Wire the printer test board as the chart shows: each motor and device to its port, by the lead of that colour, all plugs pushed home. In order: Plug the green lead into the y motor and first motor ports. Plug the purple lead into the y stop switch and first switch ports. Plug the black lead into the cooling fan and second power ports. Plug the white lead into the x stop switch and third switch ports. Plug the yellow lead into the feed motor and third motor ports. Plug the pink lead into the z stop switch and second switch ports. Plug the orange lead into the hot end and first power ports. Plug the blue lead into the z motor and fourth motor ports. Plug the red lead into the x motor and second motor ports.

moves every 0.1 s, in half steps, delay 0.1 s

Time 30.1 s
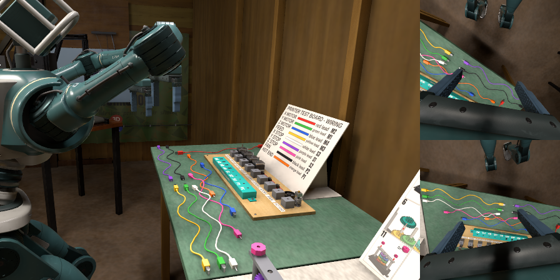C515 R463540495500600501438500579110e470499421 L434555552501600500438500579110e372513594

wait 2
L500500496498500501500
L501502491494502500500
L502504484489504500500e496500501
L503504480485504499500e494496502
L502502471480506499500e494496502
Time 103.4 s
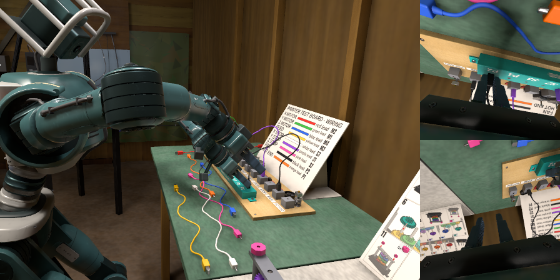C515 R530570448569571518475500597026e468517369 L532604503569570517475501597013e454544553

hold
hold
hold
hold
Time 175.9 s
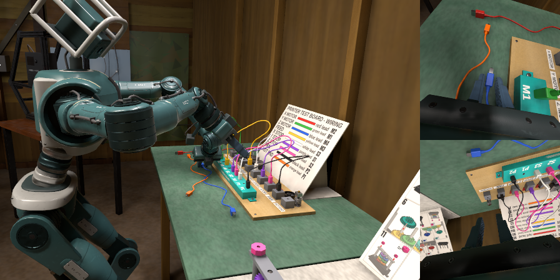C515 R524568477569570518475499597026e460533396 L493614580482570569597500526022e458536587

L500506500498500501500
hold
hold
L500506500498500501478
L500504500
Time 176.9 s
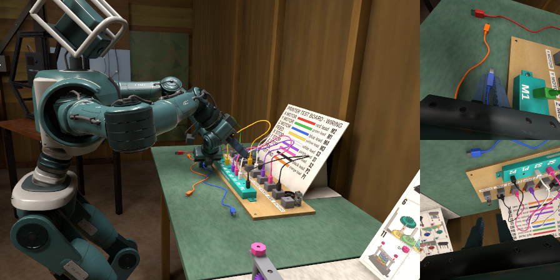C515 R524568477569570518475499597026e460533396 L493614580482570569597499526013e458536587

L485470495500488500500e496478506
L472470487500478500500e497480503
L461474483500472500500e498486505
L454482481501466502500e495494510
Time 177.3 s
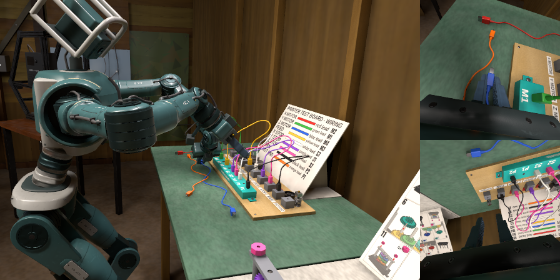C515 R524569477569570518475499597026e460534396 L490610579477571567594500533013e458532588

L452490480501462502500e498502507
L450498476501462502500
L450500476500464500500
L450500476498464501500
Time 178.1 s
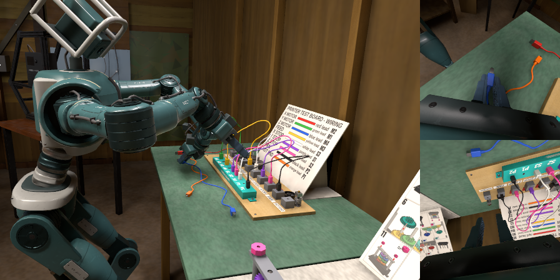C515 R524568477569570518475499597026e460533396 L470608570446571546565500576013e456534594

L471526486498478501500e497514510
L484528493500490500500
L494522496500496500500
L497514499
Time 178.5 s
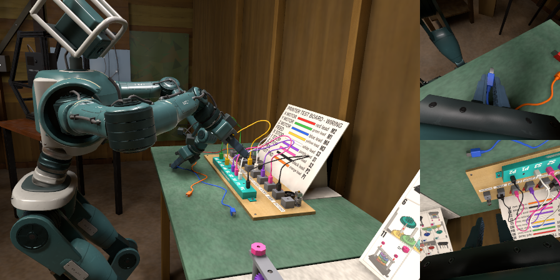C515 R524568477569570518475499597026e460533396 L464613567439571536552501585013e455537596

L500506500
hold
hold
L500500500500500500515
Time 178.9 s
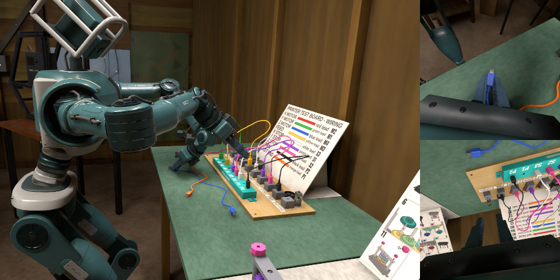C515 R524568477569570518475499597026e460533396 L463614567439571536552501586013e455538596

hold
hold
hold
hold
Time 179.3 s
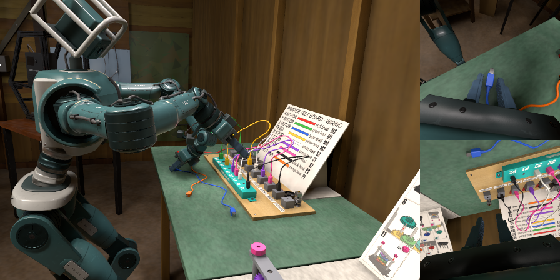C515 R524568477569570518475499597026e460533396 L463614567439571536552501586028e455538596

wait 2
L500494500
L500484500500500500516
L500470500
L500464500
L500464500
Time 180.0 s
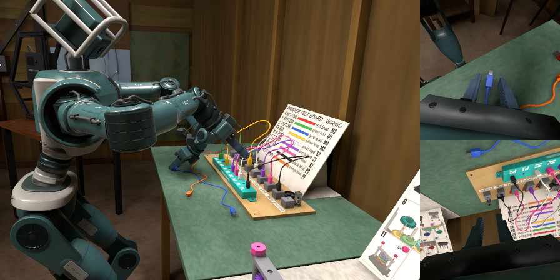C515 R524568477569570518475499597026e460533396 L463611566439571536552501586040e455536597

L501472502
L500486500
hold
hold
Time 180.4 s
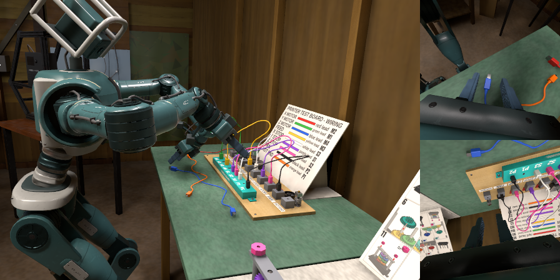C515 R524568477569570518475499597026e460533396 L463606567439571536552501586044e454533598

L500500500
R499502503498500501518 L501498504500502500500
R491506510492496507500 L503496520500508500500
R478512521485492517500 L507492540500518500500e494482511
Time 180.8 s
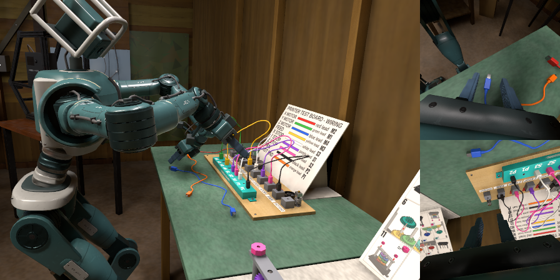C515 R523569478568571518475500597034e460533396 L463605567439571537553501585044e454533598

R463520538475484531500 L514488574500532500500e484470525
R449530550466478541500 L522484601502546499500
R437538554461474549500 L529488620501556497500
R430542553456472553500e565468595 L534496626499560498500
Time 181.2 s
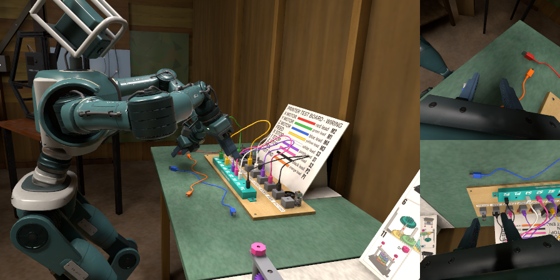C515 R515574486548587510461511592044e469530405 L467603584451571551572500569044e451528603

R429546549456470553500 L538506625500560500500
R431548544456470553500 L539512612502558499500e465484543
R432554539456472553500 L530514583502546499500e475488529
R435556536456472553500 L521512554502532499500
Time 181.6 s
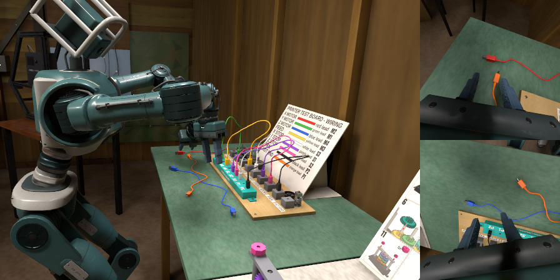C515 R500584496512598486437518576044e481525426 L474604608476571567594500534044e443524614

R438562535456472553500 L513508527500516500500
R445562534456470553500e521522631
R450564532458472553500e508512636
R460558530462474547500e495512637
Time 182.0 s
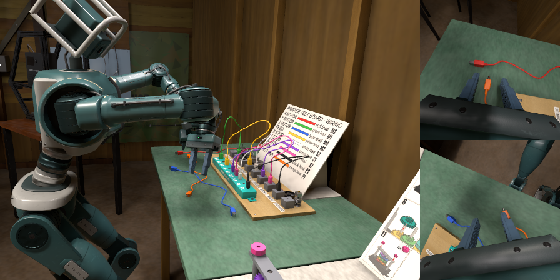C515 R487597503481587454417511555044e488531452 L476605613483571569597500524044e441523617

R472546522472480534500e491526604
R482532515481488522500
R492516507491494510500
hold
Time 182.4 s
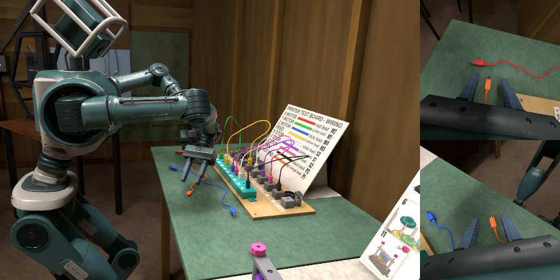C515 R482605507470570436410500543044e487535474 L476605613483571569597500524044e441523617

hold
hold
R501506497500494500500 L500510500500502500478
R500514496500488500478 L503520501e500522506
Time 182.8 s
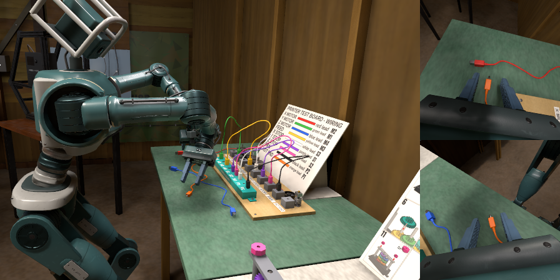C515 R482606507470571436409500542044e487536475 L476605613483571569597500524043e441523617

R498528494500488500500 L503532501
R499536496502492499500 L503538501e505534502
R499536496 L502534499e503534503
R499530498500498500500 L499526498e498528507
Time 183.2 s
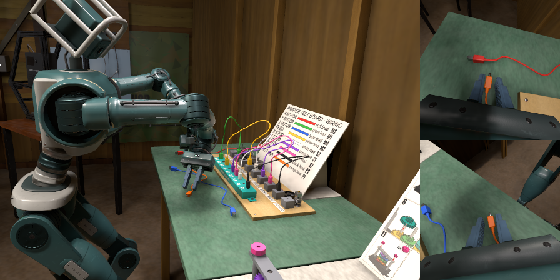C515 R482611506475571434406500535022e487539475 L477612613483571569597500523022e442529617

R500520500 L500516500e498516505
R501512502 L500510500
L500508500
hold
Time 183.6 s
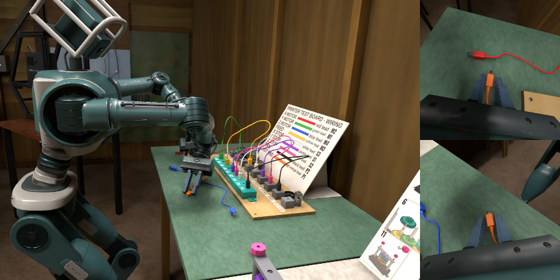C515 R482615506476571433406500535022e486541476 L476615613484570569597500523022e442533618

hold
R500504500502500499478 L500506500498500501478
L500504500
hold
R504502499500500500500
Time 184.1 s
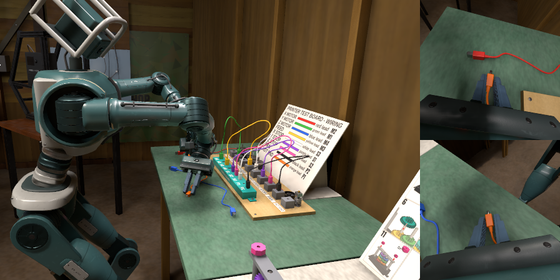C515 R481615506476571434406500535014e486541476 L477615613484570569597499523014e442533618

hold
hold
hold
R504496499 L498496501
R504486499 L498486501
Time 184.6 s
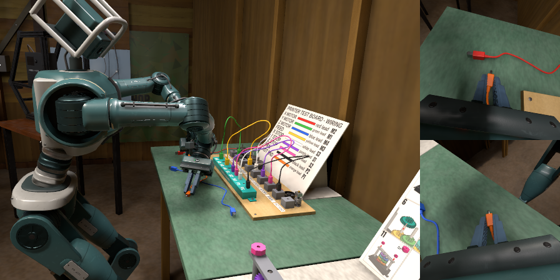C515 R481615506475571434406500535013e486541476 L477615613484570569597500523013e442533618

R503468497503502497500 L502470493499496496500
R503454492507506491500 L504456477494492490500
R509442486516512481500 L507444452488484481500
R516434481524518474500e505426423 L513438428482476470500
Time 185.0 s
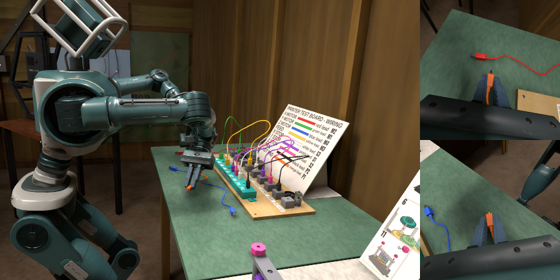C515 R482608505477574437407503537013e487537473 L477608610485573566596496527013e440530619

R521428477528520468500 L519434409477468464500
R527428475531522464500 L523432399473464459500e500466489
R532436473535524463500 L527434393473462457500
R536446471535524463500 L533440391473462457500
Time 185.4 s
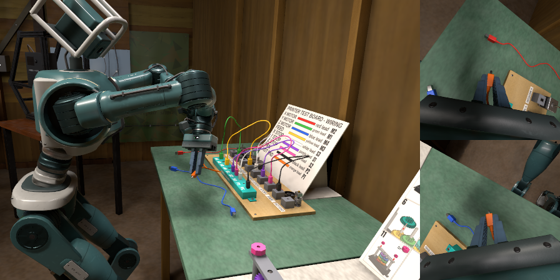C515 R487593500490590458416515552013e487522455 L481594591493586550583477550013e439523618

R540464470536526460500 L538452389472462455500
R545480467537526458500 L542462387470460451500e519486471
R551494465538526455500 L546470386470458450500e521486466
R554500462538526455500 L550474386467456448500e525492460
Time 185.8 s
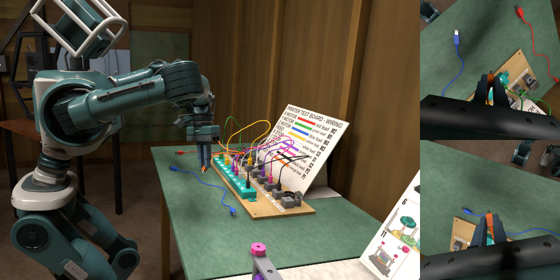C515 R496586494512598484433520572013e481516432 L489584567513594532555466576013e443519613

R554506458538528455500 L551482388467456448500e528496455
R555508455538528455500 L553484394467456448500
R556512451540526454500 L552486396466458446500
R557514448538526455500 L552488403468458446500
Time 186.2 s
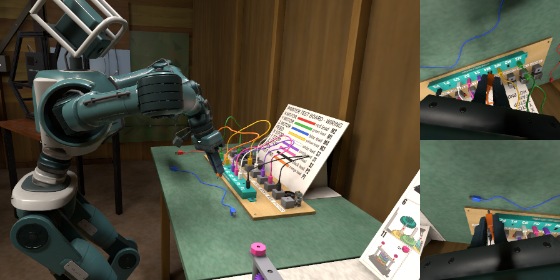C515 R508587485542590505456515588013e472520412 L500580544539590519516473595013e449518603

R557518452534524461500 L549490410470458450500
R562522461529520465500 L544492421471460453500e528514433
R571530479518512476500e495524491 L533494442477470464500e520508445
R580534497509508486500 L522498463486480475500
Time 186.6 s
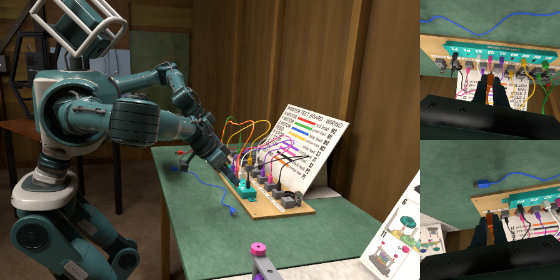C515 R521591476566573516473502596013e462531398 L510578527563576517481494598013e455521590

R587528514 L511500485493490488500
R587520520
R588510522
R583506520e541496551
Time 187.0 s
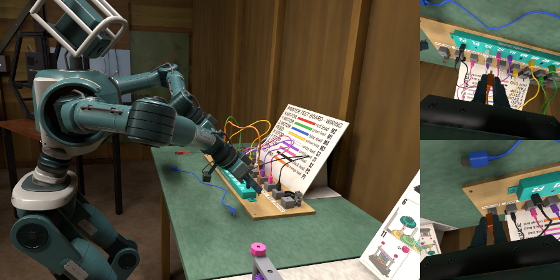C515 R539597478569570517476501597013e468533404 L512577523568571518475500597013e457522584

R578504519e535494546 L500500500
R569500518e530492544
R560500516
R553496514
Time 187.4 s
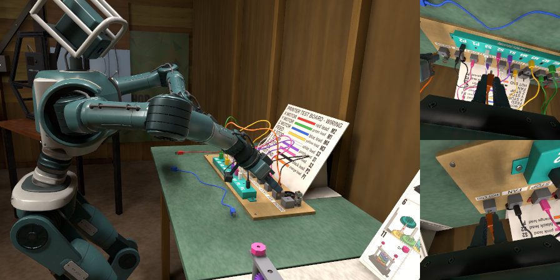C515 R554598482569570517475501597013e476532414 L512578523568571518475500597013e457522584

R536496510
R521498505
R510498503
hold
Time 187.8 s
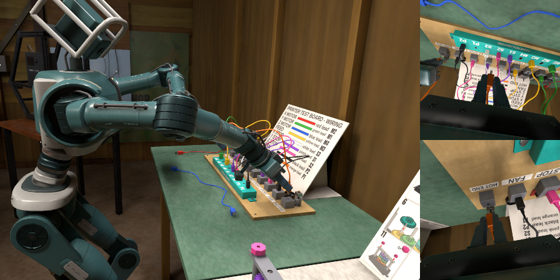C515 R561597484569570517475501597013e479532419 L512577523568571518475500597013e457522584

hold
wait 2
R500502500
R500506500
R500512500503500501500
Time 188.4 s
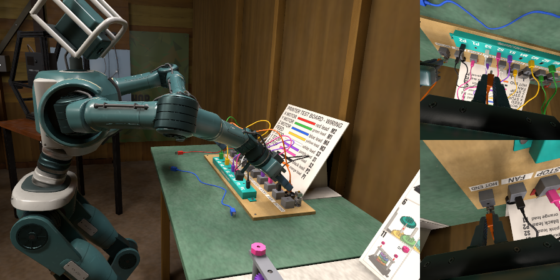C515 R561597484569570517475501597013e479532419 L512577523568571518475500597013e457522584

R498516501
R498518501
R500516500
R500512500502500499500
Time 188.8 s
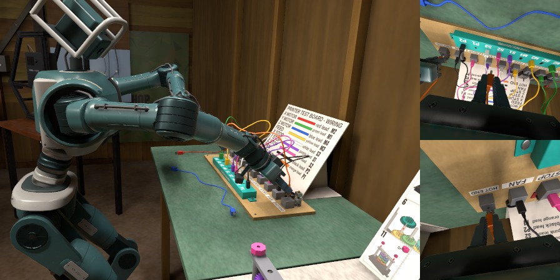C515 R561600484569571518475500597013e479534419 L512577523568571518475500597013e457522584

R500510500
R500512500
hold
hold
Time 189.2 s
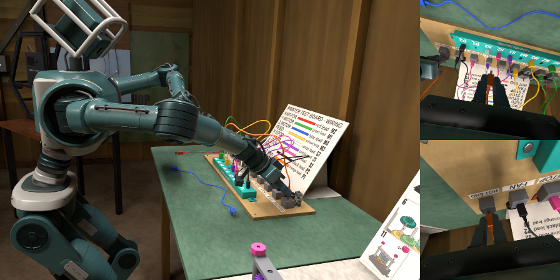C515 R561602484569570518475499597013e480535419 L512577523568571518475500597013e457522584

hold
R500514500
R502518499500500500500
R503524501
R504526500500500504500
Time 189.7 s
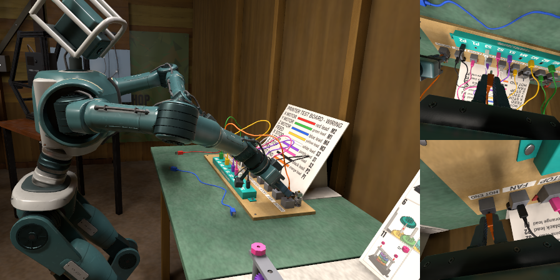C515 R561602484570569518475499597013e480536419 L511577523568571518475500597013e457522584

R504524500497500508500
R504520500497498510500
R504516500497500510500e509490518
hold
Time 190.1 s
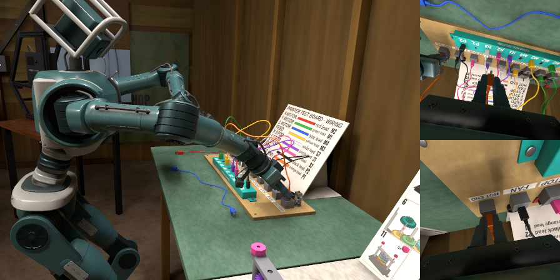C515 R561603485567572518475499597013e480536420 L511577523568571518475500597013e457522584

R502508499500500500500
R497500499502500493500
hold
hold
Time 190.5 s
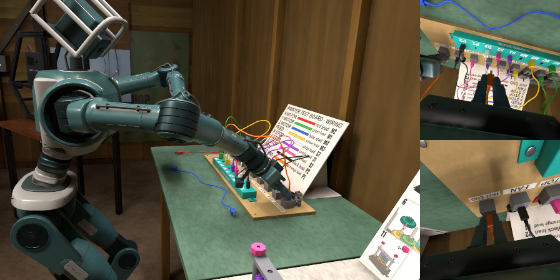C515 R561603485569570518475499597013e480535420 L512578523568571518475500597013e457522584

hold
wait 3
R498498501500500500513
hold
hold
